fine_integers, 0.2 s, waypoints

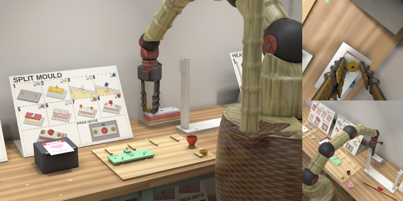R 780 -64 76, 0 1 -100, 86 51 1, 35. Camera -741 958 604, 80 -54 -26, -56 -83 -1
78002,-6412,7577,-15527,-27304,-108,3477

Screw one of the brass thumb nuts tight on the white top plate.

78053,-6447,7484,-15523,-27296,-93,0
